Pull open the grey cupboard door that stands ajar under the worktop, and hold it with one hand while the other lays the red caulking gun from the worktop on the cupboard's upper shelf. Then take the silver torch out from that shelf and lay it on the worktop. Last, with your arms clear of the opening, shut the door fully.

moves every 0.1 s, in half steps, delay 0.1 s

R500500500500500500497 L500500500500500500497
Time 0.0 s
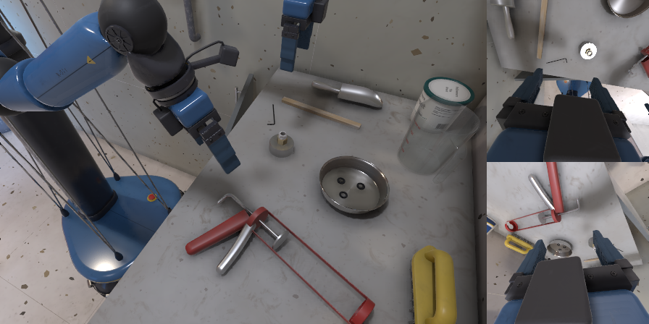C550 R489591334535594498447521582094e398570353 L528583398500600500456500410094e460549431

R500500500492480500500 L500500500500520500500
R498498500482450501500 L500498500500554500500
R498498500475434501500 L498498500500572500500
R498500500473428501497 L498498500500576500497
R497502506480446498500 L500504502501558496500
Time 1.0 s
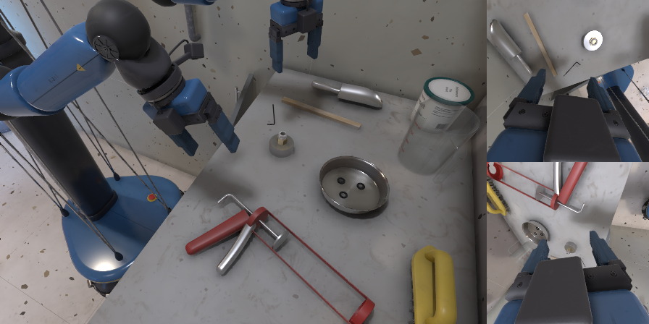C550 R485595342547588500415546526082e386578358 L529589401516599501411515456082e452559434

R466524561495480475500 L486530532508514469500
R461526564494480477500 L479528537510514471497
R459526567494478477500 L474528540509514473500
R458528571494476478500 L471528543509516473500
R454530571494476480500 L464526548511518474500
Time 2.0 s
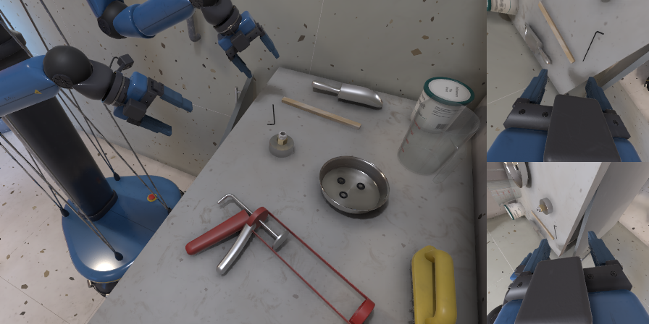C550 R461609378574565517436576487076e340588366 L509604427563577505423564495076e405587457

R486508520499494496500 L442526558516520483500
L443524554515520485500
L453518544513516486500
R500500500 L468512531508510491500
L483508515505506497500
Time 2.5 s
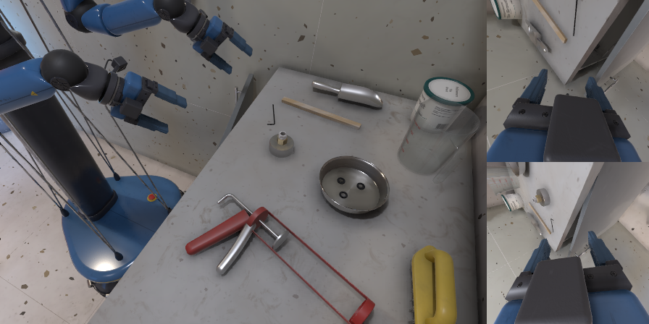C550 R459610381575564518438577484076e337587366 L496609441574567503433573515076e380587469

L495502505
hold
hold
hold
R500504500 L500504500
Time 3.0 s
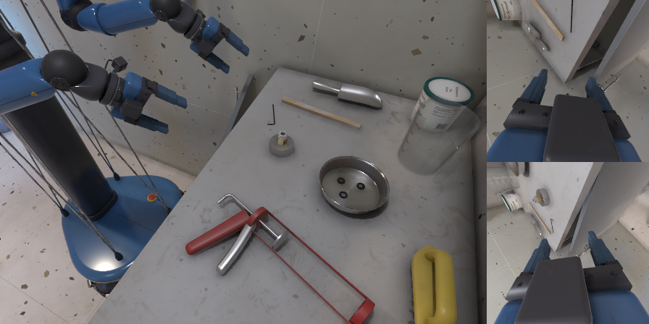C550 R460611381575564518438577485076e337587366 L495610441574567503434573516076e379587469

R500514500e502514500 L500514500e500514500
R500526500e502530500 L500526500e500530500
R500536500e502540500 L500538500e500540500
R500546500e500540500 L500546500e498540502
R500550500e498540500 L500550500e498540502
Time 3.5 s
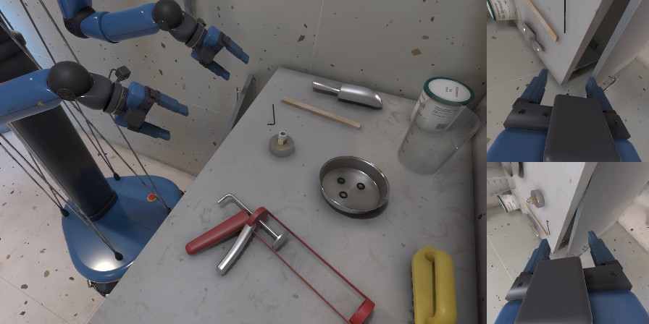C550 R460619381575564518438577485076e337595366 L495619441574567503434573516076e379594469

R498544500e500540500 L500544500e498540502
R498538500e502540500 L500538500e500540500
R500540500e502540500 L500540500e500540502
R500540500e502540500 L500540500e500540502
R500538500e502540500 L500540500e500540502
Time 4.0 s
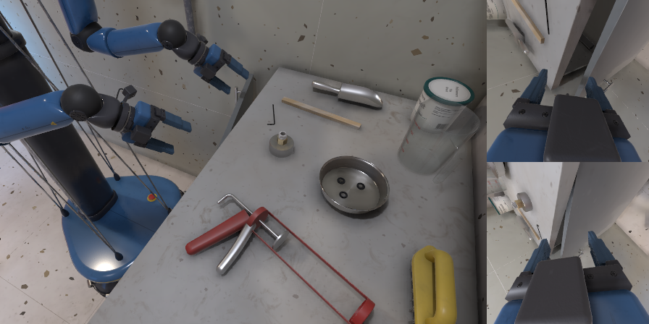C550 R460631381575564518438577485076e337606366 L495631441574567503434573516076e379606469

R500536500e502540500 L500536500e500540500
R500540500e502540500 L500538500e500540500
R500540500e502540500 L500540500e500540500
R500538500e502540500 L500538500e500540500
R500532500e502540500 L500532500e500540500
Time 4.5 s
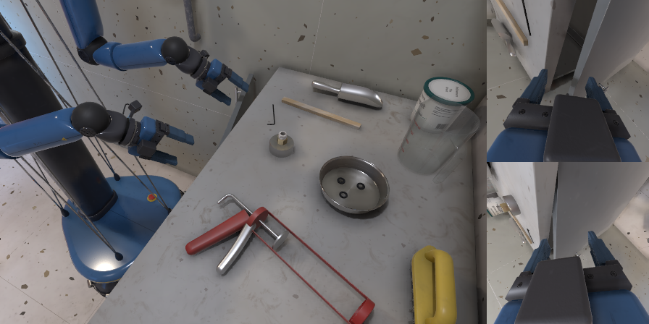C550 R460643381575564518438577485076e337618366 L495642441574567503434573516076e379617469

R500522500e504536501 L500522500e502536500
R500510500e502520500 L500510500e500520500
hold
hold
hold
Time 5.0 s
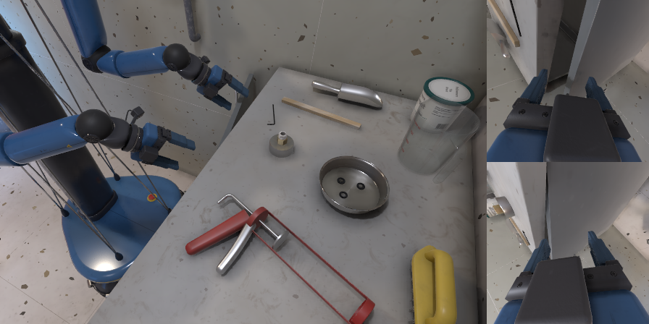C550 R460645381575564518438577485076e337622366 L495645441574567503434573516076e379622469

hold
R496500499 L500506500
R494498501 L502514500
R492496500 L504522501
R490494500 L506530501
R490496500 L506532501
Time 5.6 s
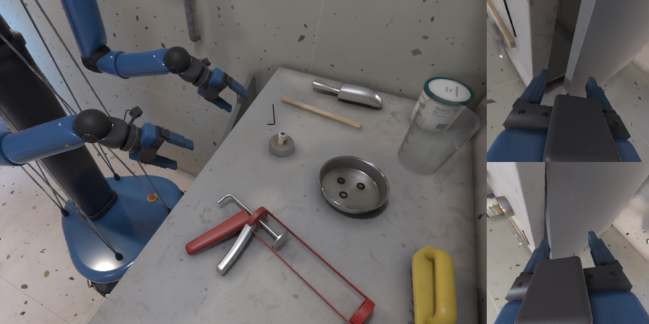C550 R458645381575564518438577485076e336622366 L496649441574567503434573516076e379622469

R494498501 L504530501
L504524501
R498500500 L502518500
hold
L500502500
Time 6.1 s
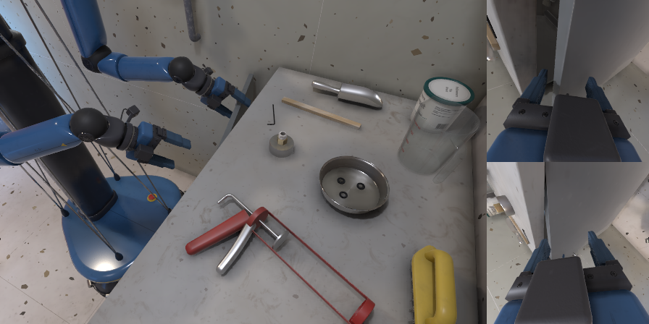C550 R457644381575564518438577485076e335622366 L497655441574567503434573516076e379622469

L500500500500500500497
hold
hold
L500498500500500500497
hold
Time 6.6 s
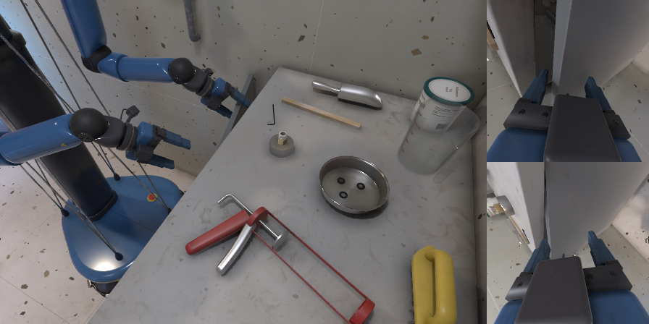C550 R457644381575564518438577485076e335622366 L497655441574567503434573516071e379622469

L500500500500500500497
hold
L500500500500500500497
hold
L500500500500500500497
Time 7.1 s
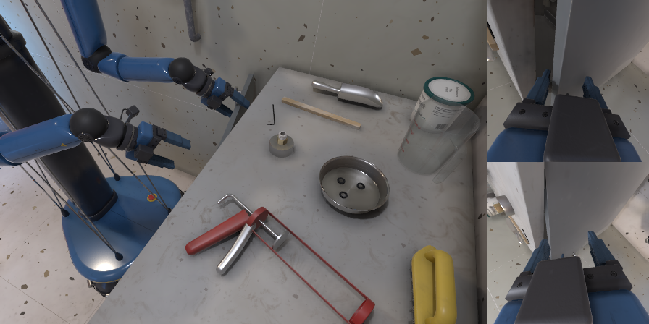C550 R457644381575564518438577485076e335622366 L497655441574567503434573516065e379622469

hold
L500500500500500500497
hold
L500498500500500500497
hold
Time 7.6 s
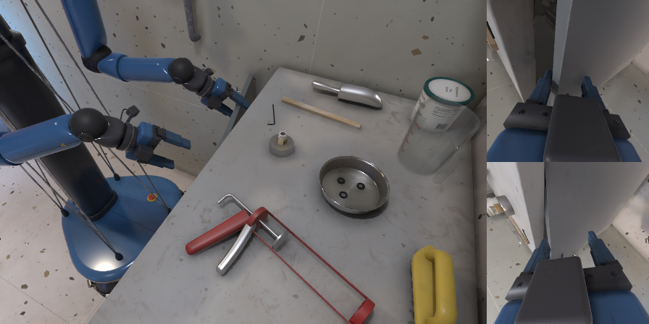C550 R457644381575564518438577485076e335622366 L497655441574567503434573516056e379622469

L500500500500500500497
hold
L500500500500500500497
hold
L500500500500500498497
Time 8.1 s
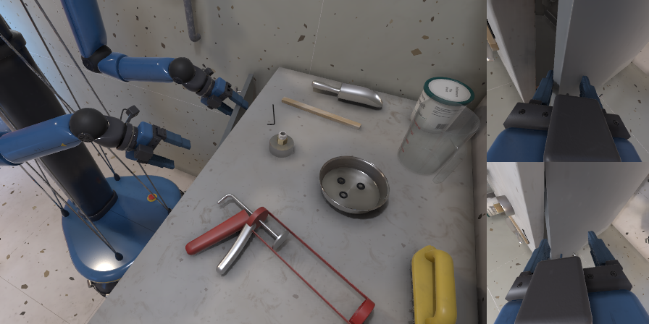C550 R457644381575564518438577485076e335622366 L497655441574567503433573516051e379622469

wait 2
L498500500
L489502502500498498500
L479502504500494498500
L462502507500490500500
L446504508500486500500
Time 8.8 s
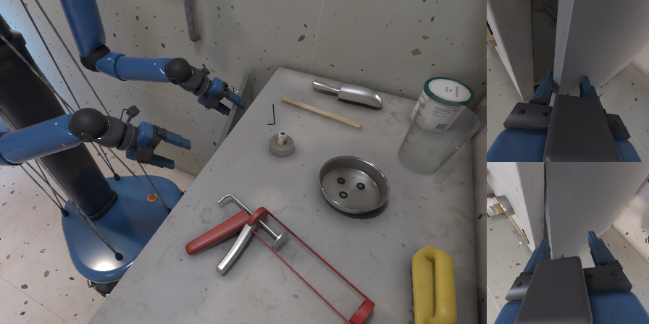C550 R457645381575564518438577485076e335622366 L492655443574567507432572513051e376621471

L431504507500482500497
L426506506500480500500
L424506504500480500497
L426506502500480500500
L429506499500482500497
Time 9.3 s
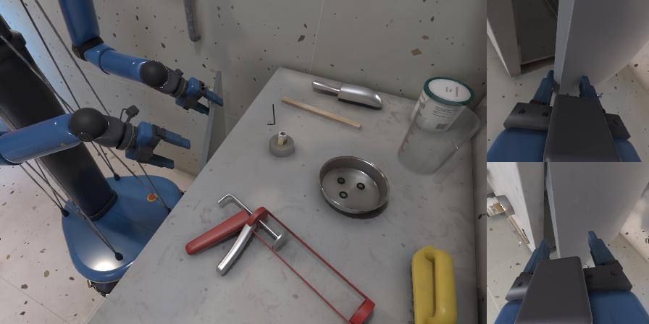C550 R457644381575564518438577485076e335622366 L474655445571568520431572501050e369618480

L429506497500482500500
L428506492500480498500
L430506491500480498497
L441506491500482498500
L451504493500486498500
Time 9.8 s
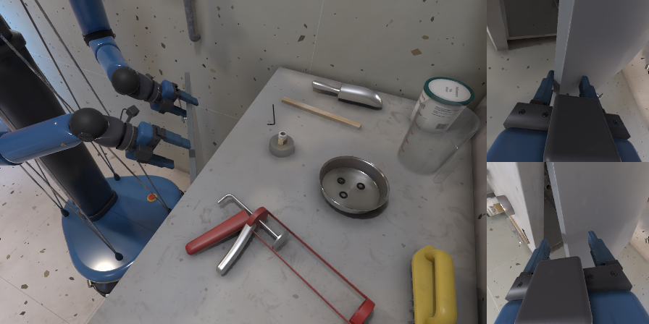C550 R457644381575564518438577485076e335622366 L452655444566567534432573487050e376616495

R504506499 L466504496500490498500
R508514501 L480504498500494498500
R509524504 L492504500502496498497
R513532505 L498504502
R516536503
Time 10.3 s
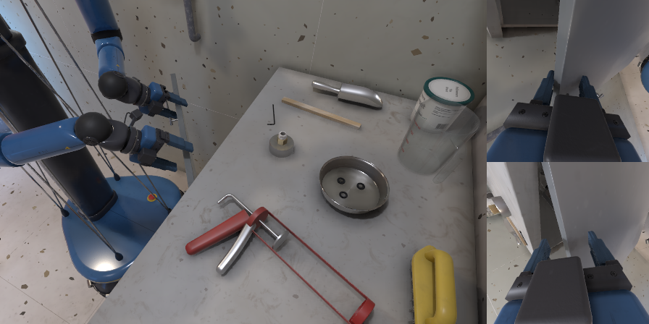C550 R459650381575564518438577485076e336622366 L446655443564567537434573483049e381616496

R514534503
R510526502
R506516501
R504508501
hold
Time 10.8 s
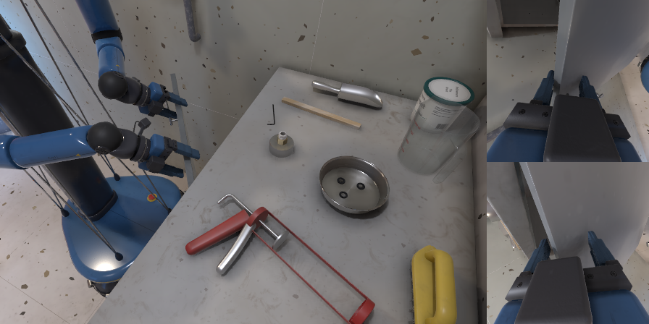C550 R461656382575564518438577484076e338622366 L446655443564567538434573483049e381616496

hold
R500500502500500500497 L502504502500500498527
hold
R500500500
R500498500500500502497
R500498500
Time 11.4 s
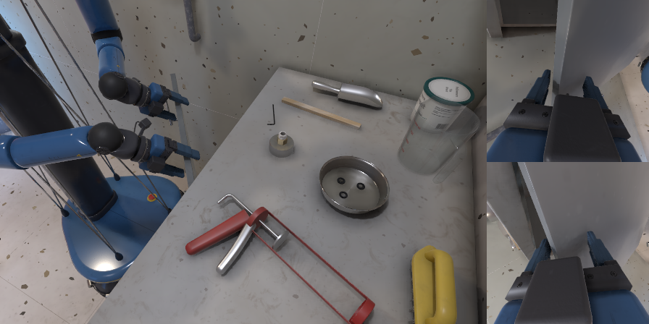C550 R461656382574564518438577484071e338623366 L446655443564567538434573483072e380616496

R500500500500500500497
hold
R500500500500500500497
hold
R500500500500500500497
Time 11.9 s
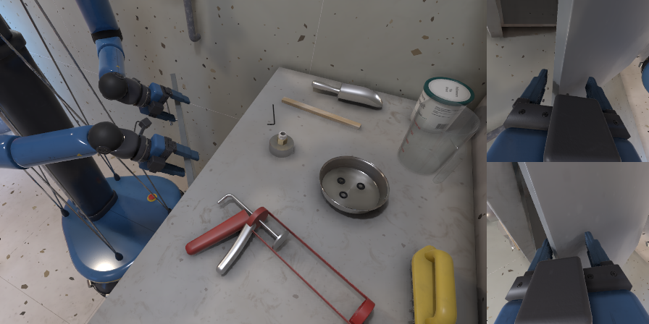C550 R462656382574565518437576484065e338623366 L446655443565566538434573483076e381616496

hold
R500498500500500500497
hold
R500500500500500500497
hold
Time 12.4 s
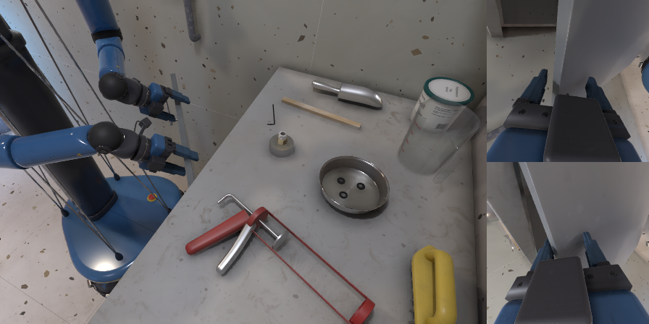C550 R462656382574564518437576484056e338623366 L446655443565566538434573483076e381616496

R498502500500500500497
hold
R498502500500500500497
hold
hold
R500502500502500500497 L500498500
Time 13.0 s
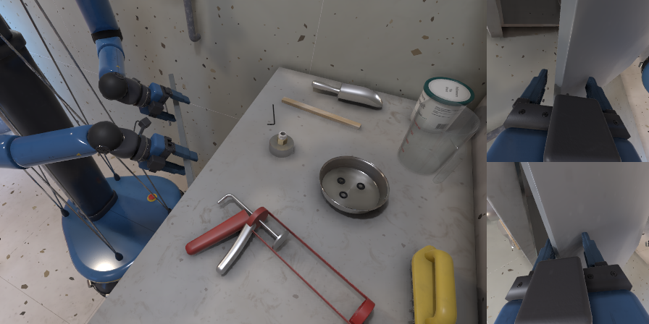C550 R461656382574565518437576484053e338623366 L446655443565566538434573483076e381616496

L500488500
R500504500500502498497 L500472500
L498450498
L499434496
L504428491498500500500
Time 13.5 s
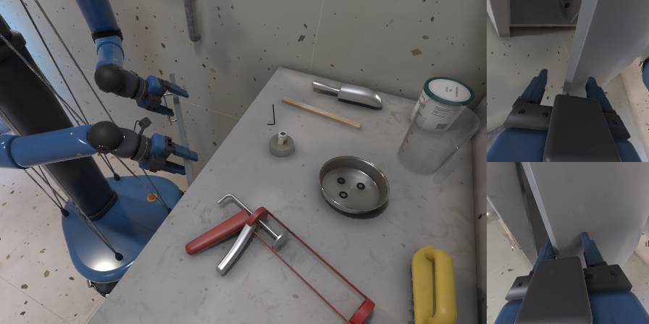C550 R462655382574565519437576484053e339623366 L446645443565567537434573483076e381616495

L511430484496500501500
R498504500502500500500 L525440466490500500500
R494504499502498500500 L541454445484500497500
R491504496500496498497 L554464431480500498500
R489504496500494498500 L560470422478500498500
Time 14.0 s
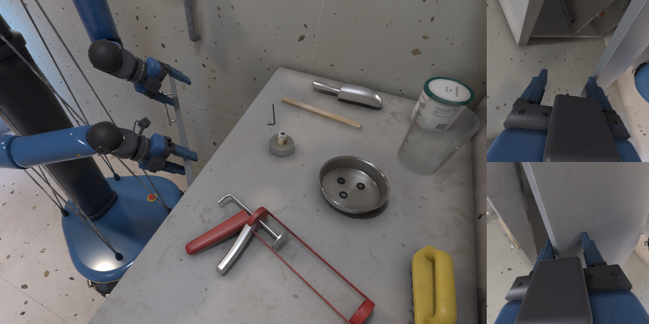C550 R461655382574565521438576482053e338622366 L455630431565571529434571474076e385621480

R486504497500494500500 L560470418476500497500
R486504497500494500500 L561470416476500499500
R490504498502494498497 L556472419478500500500
R494504499 L549476426480500498500
L537482444484500499500
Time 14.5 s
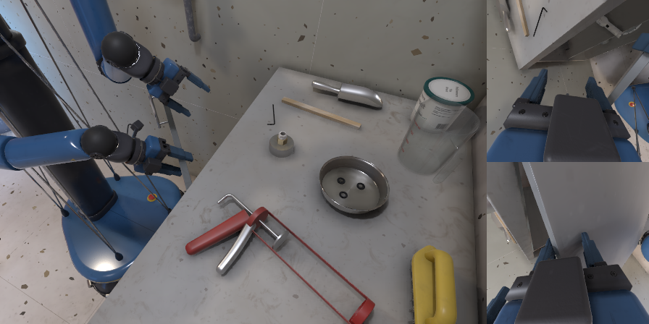C550 R458655381572565525439576478052e336622367 L469623410565575515435565460076e394623460

R500504500 L523488464490502500500
L511494484494502501500
hold
hold
hold
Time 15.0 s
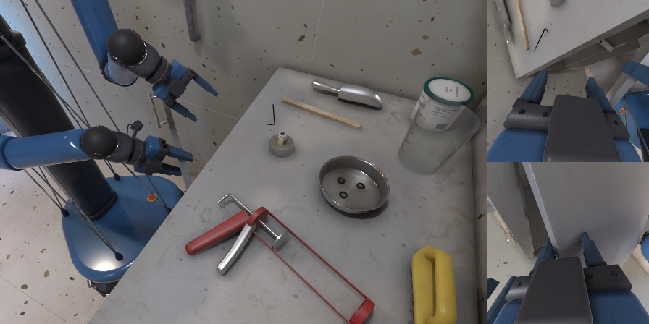C550 R458655381572565525439576478052e336622367 L474621404565576509434562456076e399622453

L507500485498500500511
L514498468494500499500
R496504499502500500500 L527494444488500500500
L537492424482500501500
R496504499502500498497 L541490412479500502500
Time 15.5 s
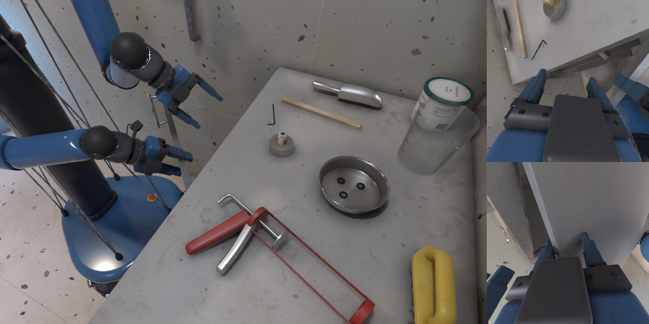C550 R458655381572565526439576478052e336622367 L478620395565576504435559452087e402621448

L545490405477502502500
L545490401477502504500
L545490403477502506500
L545488403477502506500
L545488403477502506500
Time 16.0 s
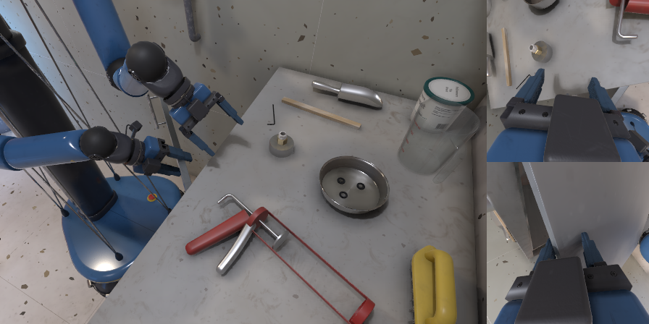C550 R458655381572565526439576478052e336622367 L492617365562577486432543441087e416613430

L545488403476502508500
L545490403476500508500
L545492403478500510500
L543494404477502512500
L544498409478502510500
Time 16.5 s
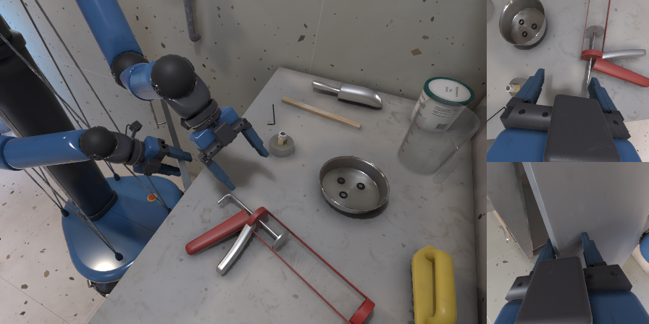C550 R458655381572565526439576478052e336622367 L505615338554578469429523434087e428600415

L545502413480502510500
L542504420482500511500
L538508430484500511500
L532510441486500510500
L525510454488500508500
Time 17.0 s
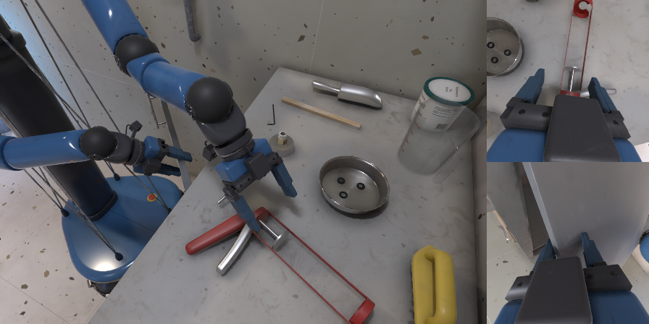C550 R458655381572565526439576478052e336622367 L516617317547577457428505431087e439583404

L518506469491500504500
L512504482493500503500
L505502493
hold
hold
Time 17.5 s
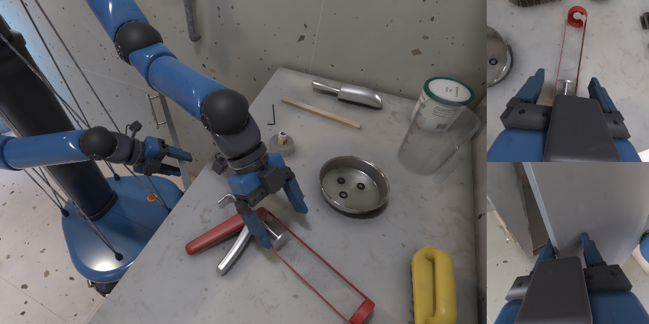C550 R458655381572565526439576478052e336622367 L519618313545576453428500431087e442577402

L499510496
L498520491
L498532491500502500500
L499542496
L500546498
L500542500
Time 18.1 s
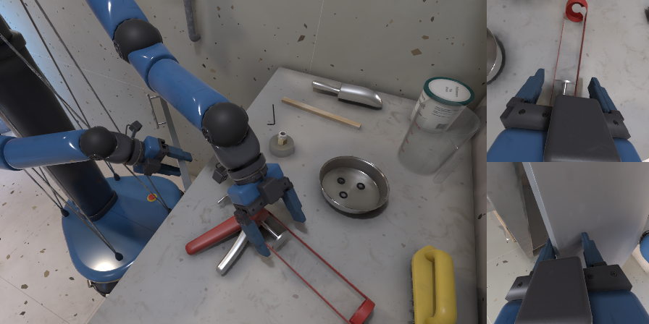C550 R458655381572565526439576478052e336622367 L518626311544577453427500432087e443574401

L498534500
L500522500
L500510500
hold
hold
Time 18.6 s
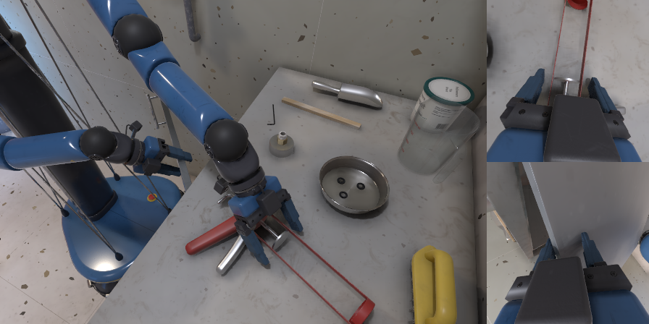C550 R458655381572565526439576478052e336622367 L518633311544576453427500432087e443572400

L500500500500500500460
L500500500500500500460
L500500500500500500460
L500500500500500500460
L500500500500500500460
L500500500500500500490
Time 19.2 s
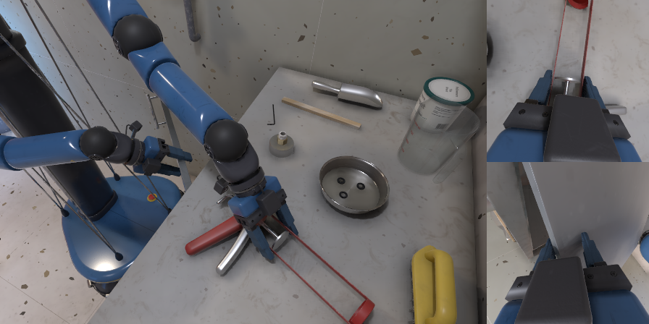C550 R458655381572565526439576478052e336622367 L518633311544576453427500432058e443573400

L500498500500500500490
L500492500500500500490
L500484502
L502468502
L501458506
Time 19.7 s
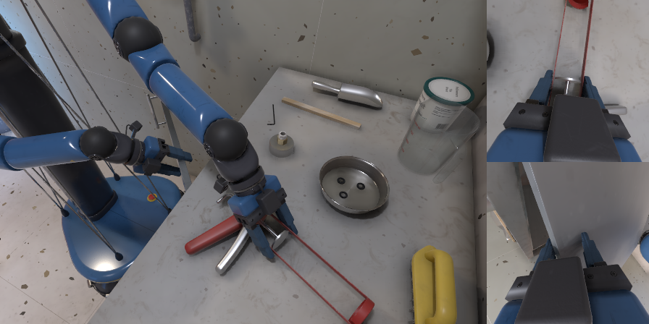C550 R458655381572565526439576478052e336622367 L518631312544576453427500432058e442575401

L498452510
L498452510
L499462506
L499474504
L500486502
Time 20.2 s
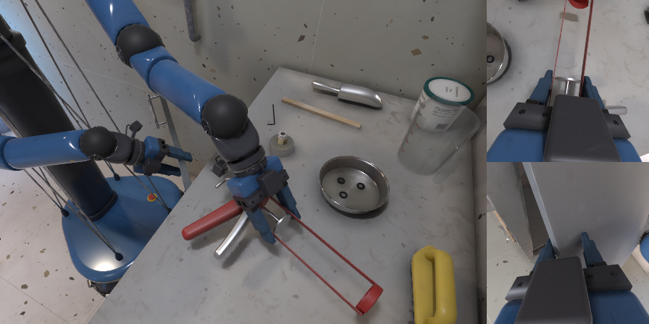C550 R458655381572565526439576478052e336622367 L518620314544576453427500432058e441579403

hold
L500496500500500502500
hold
hold
L497500507500502502500
